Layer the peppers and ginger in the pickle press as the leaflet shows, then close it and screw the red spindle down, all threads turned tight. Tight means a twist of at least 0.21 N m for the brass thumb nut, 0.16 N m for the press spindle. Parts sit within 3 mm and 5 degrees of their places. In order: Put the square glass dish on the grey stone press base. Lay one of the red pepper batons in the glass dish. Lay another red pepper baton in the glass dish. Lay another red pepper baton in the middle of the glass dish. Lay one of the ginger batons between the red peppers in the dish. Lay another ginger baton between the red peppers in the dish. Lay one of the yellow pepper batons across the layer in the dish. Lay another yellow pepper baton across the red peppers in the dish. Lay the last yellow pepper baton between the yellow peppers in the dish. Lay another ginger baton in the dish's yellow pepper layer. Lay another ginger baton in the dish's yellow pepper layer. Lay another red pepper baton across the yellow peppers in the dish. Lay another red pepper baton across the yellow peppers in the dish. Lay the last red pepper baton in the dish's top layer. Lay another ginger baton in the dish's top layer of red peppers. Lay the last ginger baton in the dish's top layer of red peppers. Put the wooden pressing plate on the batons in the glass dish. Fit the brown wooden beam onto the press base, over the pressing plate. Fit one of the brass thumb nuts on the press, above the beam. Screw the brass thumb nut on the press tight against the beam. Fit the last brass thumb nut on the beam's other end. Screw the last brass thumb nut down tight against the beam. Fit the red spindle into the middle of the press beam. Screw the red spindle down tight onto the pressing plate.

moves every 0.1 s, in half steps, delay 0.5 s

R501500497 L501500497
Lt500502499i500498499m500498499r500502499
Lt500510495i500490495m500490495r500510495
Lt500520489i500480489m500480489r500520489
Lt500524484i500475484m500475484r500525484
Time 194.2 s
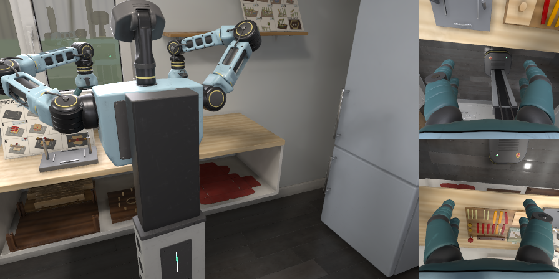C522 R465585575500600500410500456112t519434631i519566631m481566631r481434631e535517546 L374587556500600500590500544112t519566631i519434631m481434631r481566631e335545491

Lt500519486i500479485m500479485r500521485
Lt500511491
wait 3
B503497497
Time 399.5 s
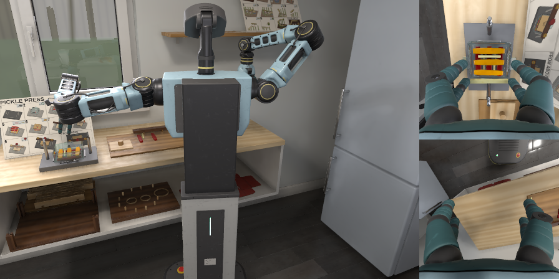C522 R544585613500600500400500491112t519434631i519566631m481566631r481434631e598517560 L331621579477597491463500593072t519544631i519456632m481456630r481544631e372578513

L502558499
L502584499e502508499
L502602499
L502608499
L501598497
L502580495
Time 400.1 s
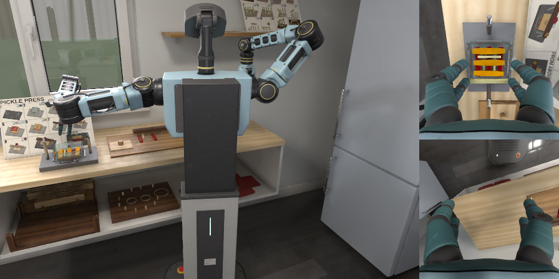C522 R544585613500600500400500491112t519434631i519566631m481566631r481434631e598517560 L331624579477597491463500593072t519544631i519456632m481456631r481544631e372578513

L503558497
L503540497
hold
hold
hold
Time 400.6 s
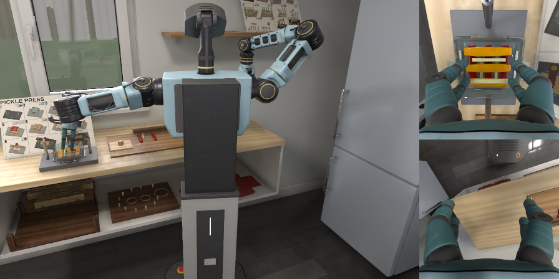C522 R544585613500600500400500491112t519434631i519566631m481566631r481434631e598516560 L331644579477597490464501593072t519544631i519456632m481456631r481544631e372579514

Lr500495501
hold
hold
Lt500503500i500496500m500500501r500499501
Lm500499501r500499500
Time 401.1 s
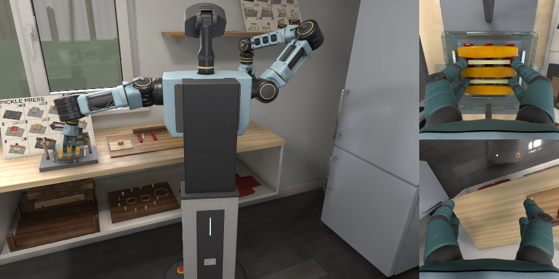C522 R544585613500600500400500491112t519434631i519566631m481566631r481434631e598516560 L331650579477597491464500593072t519544631i519456632m481456631r481544631e372578515

Lm500499501r500501500
Lm500499500
L501494497m500499500
L502486499r500502500
L502472499502500499500m500499499r500502499
L502454499501500497500
L501434497504500488500
L499408496511500471500m500499500r500501500
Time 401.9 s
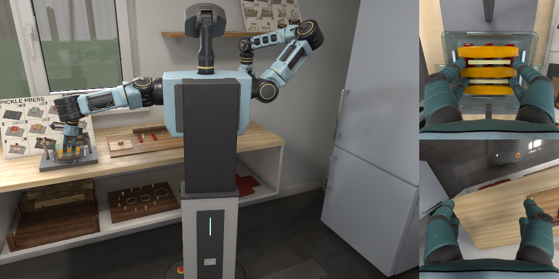C522 R544585613500600500400500491112t519434631i519566631m481566631r481434631e598516560 L331650579477597491464500593078t519547631i519453632m481454632r481545632e372578515

L499392496514500461500t500490500i500509500m500510500r500489500e501508502
L499386496515500463500t500489499i500511499m500512500r500487500e498502507
L499398498512500473500t500489500m500512500e496498512
L501420497t500488500i500511500m500512500r500488500e494492513
L502444499t500488500i500512500m500512500r500488500e495492510
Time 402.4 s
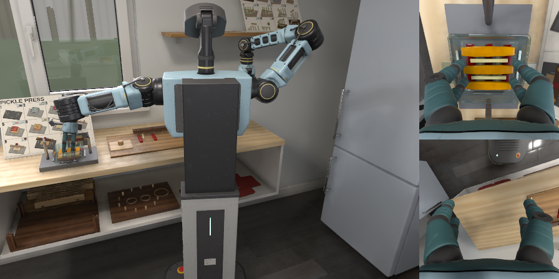C522 R544585613500600500400500491112t519434631i519566631m481566631r481434631e598516560 L331643579480598492464500593078t519547631i519453632m481453631r481547631e372578513

Lt500488500i500512500m500512500r500488500e498500507
Lt500495500i500512500m500511500r500490500
Lt500495500i500505500m500505500r500495500
L503496497t500496500i500505500m500504500r500496500
Lt500496499i500504499m500505499r500496499
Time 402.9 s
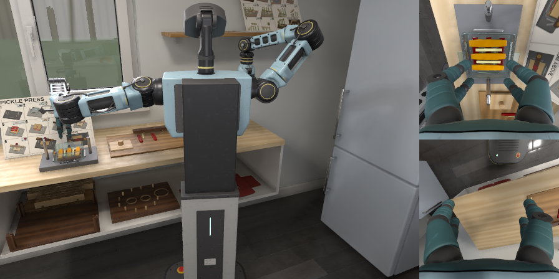C522 R544585613500600500400500491112t519434631i519566631m481566631r481434631e598516560 L331625579499600500463499593055t519535631i519463631m481465631r481535631e372578514

Lt500491497i500514496m500515496r500486496
Lt500499500i500502500m500501500r500499500
Lt500501501r500502501
hold
hold
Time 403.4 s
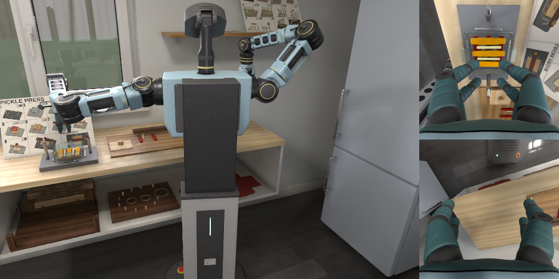C522 R544585613500600500400500491112t519434631i519566631m481566631r481434631e598516560 L331622579500600500463500593030t519523631i519476631m481477631r481522631e372578515

hold
L510498505500506500500
L524498515500512500500
L547498532500522500500
L570498550500534500500
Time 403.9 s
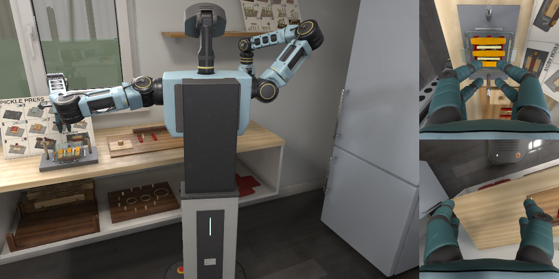C522 R544585613500600500400500491112t519434631i519566631m481566631r481434631e598516560 L331622579500600500463500593024t519520631i519480631m481480631r481520631e372578515

L593498567500546500500
L609498579500554500500
L620498586499558498500
L624498589501560497500
L626498590501560497500
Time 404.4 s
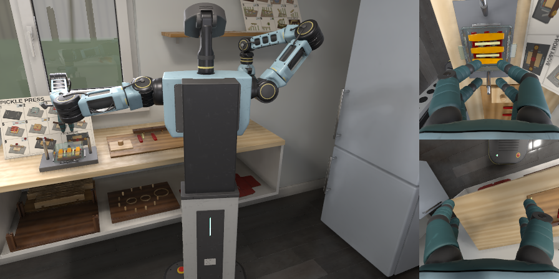C522 R544585613500600500400500491112t519434631i519566631m481566631r481434631e598516560 L336622583499600500472500596024t519520631i519480631m481480631r481520631e371578516

L626500590501560497500
L626502590501562497500
L626504590501562497500
L626512590501562497500
L625518588502560499500e512458608
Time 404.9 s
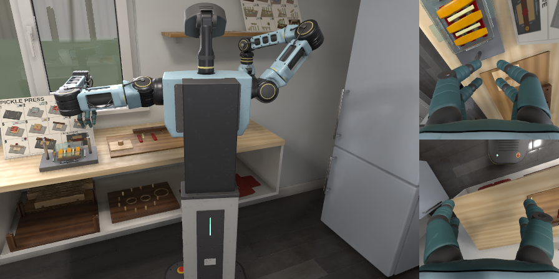C522 R544585613500600500400500491112t519434631i519566631m481566631r481434631e598516560 L354621597499600500504500600024t519520631i519480631m481480631r481520631e370574521

L625526588502560499500e519454612
L623528587502560499500e528460619
L621530587502560499500e540462624
L621532587501560497500e549472623
L622534589501560497500e559480623
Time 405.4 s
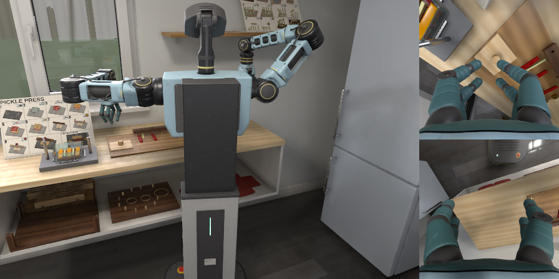C522 R544585613500600500400500491112t519434631i519566631m481566631r481434631e598516560 L377623615500600500542500591024t519520631i519480631m481480631r481521631e368567537

L621534587501560497500e567494621
L615544583502556499500e573506614
L604556574504550499500
L580576555504538499500
L553586537504526499500
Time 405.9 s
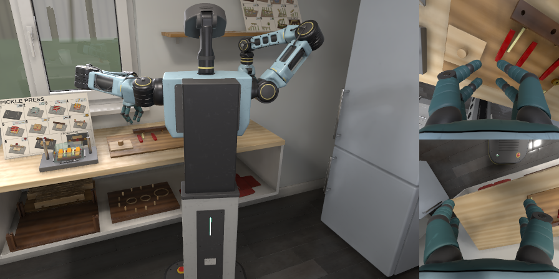C522 R544585613500600500400500491112t519434631i519566631m481566631r481434631e598517560 L400628632500600499574501568024t519520631i519480631m481480631r481521631e373559559

L527580518
L513564506
L504540501
hold
hold
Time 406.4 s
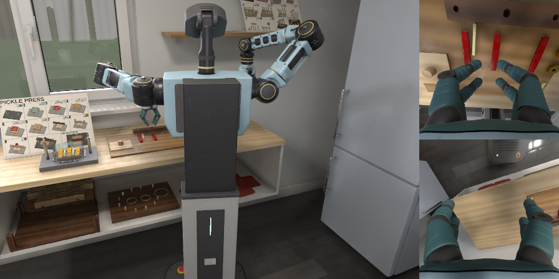C522 R544585613500600500400500491112t519434631i519566631m481566631r481434631e598516560 L419639646500600499592501540024t519520631i519480631m481480631r481521631e386560580

hold
hold
hold
hold
L499498498
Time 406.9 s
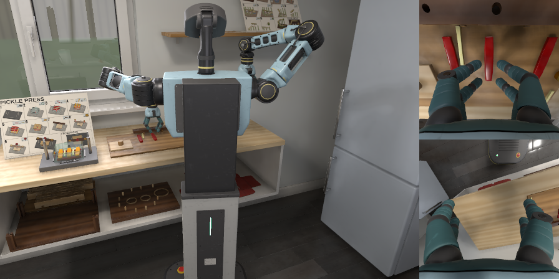C522 R544585613500600500400500491112t519434631i519566631m481566631r481434631e598517560 L422649648500600500593500536024t519520631i519480631m481480631r481521631e390565584

hold
hold
hold
L499500498
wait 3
L499506496
L499516496
L499532496
L499542496
L499544498
L499536498
L499524498
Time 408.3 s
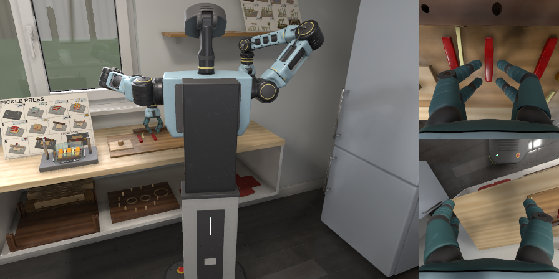C522 R544585613500600500400500491112t519434631i519566631m481566631r481434631e598517560 L421650648500600500593500536024t519520631i519480631m481480631r481521631e390565584

hold
hold
Lt500495500i500505500m500505500r500495500
hold
Lr500495500
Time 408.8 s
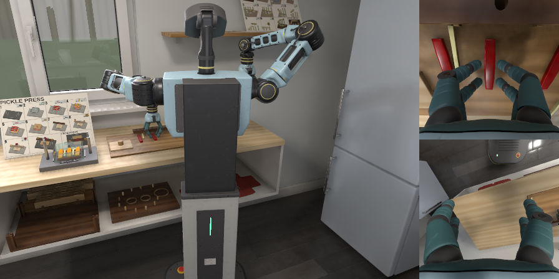C522 R544585613500600500400500491112t519434631i519566631m481566631r481434631e598517560 L421657648500600500593500536024t519520631i519480631m481480631r481521631e391569585

Lt500497498i500505498m500505498r500494498
Lt500496498i500507497m500506497r500493497
Lm500506498
hold
Li500505498
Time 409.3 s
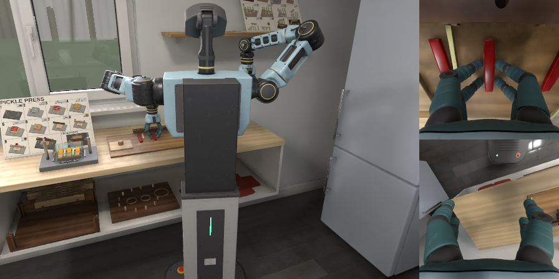C522 R544585613500600500400500491112t519434631i519566631m481566631r481434631e598517560 L421658648500600500593500536018t519517631i519483631m481483631r481518631e391569585

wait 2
L499486498
L499470498
L499438498
L499412496e487460487
L489392487500494500500e476452474
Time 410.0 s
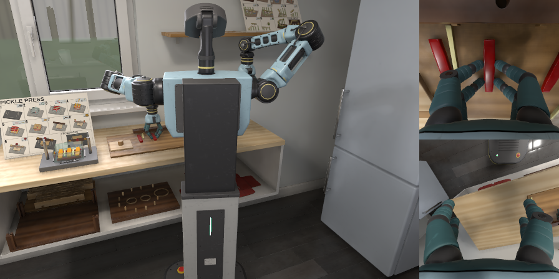C522 R544585613500600500400500491112t519434631i519566631m481566631r481434631e598517560 L421658648500600500593500536016t519516630i519484630m481484631r481516630e391569585

L473388476500486500500e468448462
L443402452500472500500
L415420432498458501500
L394438414498446501500
L383448405497440499500
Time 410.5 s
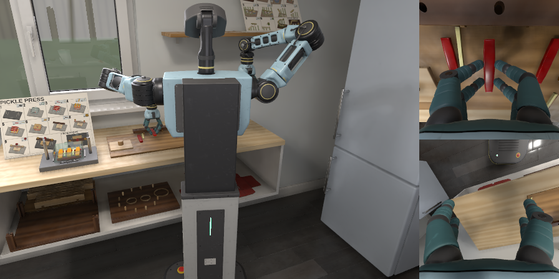C522 R544585613500600500400500491112t519434631i519566631m481566631r481434631e598516560 L421647647500600500593500537016t519516630i519484630m481484631r481516630e389564583

L379454400497438499500
L377458401497436499500
L376460399498436501500
L376462399498436501500
L376466397496436501500
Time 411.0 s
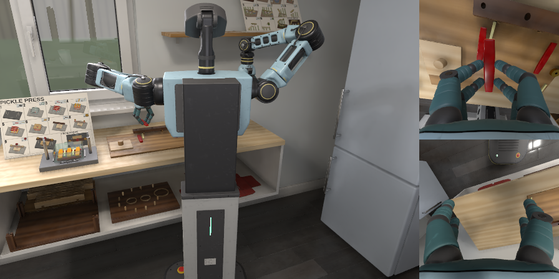C522 R544585613500600500400500491112t519434631i519566631m481566631r481434631e598517560 L408632638500600501583500556016t519516630i519484630m481484631r481516630e380559571

L376472397496436501500
L374482397496434501500
L373490396498434501500e507552403
L373496396498434501500e511550414
L373498396498434501500e515548421
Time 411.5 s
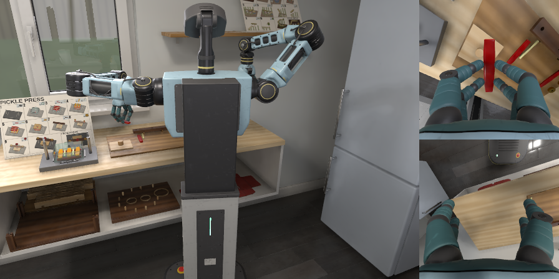C522 R544585613500600500400500491112t519434631i519566631m481566631r481434631e598516560 L382624618501600501551499586016t519516630i519484630m481484631r481516630e368565541

L373502396496434501500e516540435
L373500396496434501500
L381500399496436501500i500505499m500506498r500495499
L390500409498442501500
L413500424499454503500
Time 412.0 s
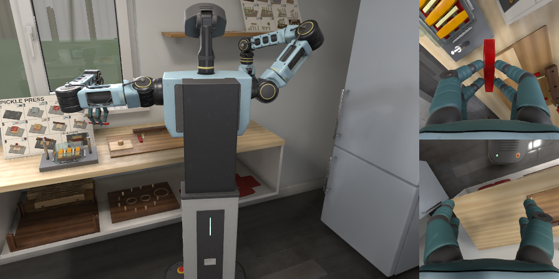C522 R544585613500600500400500491112t519434631i519566631m481566631r481434631e598517560 L359621599501600501511499599016t519516630i519484630m481484631r481516630e369574523

L436500444499466503500
L463498466
hold
L495498491
hold
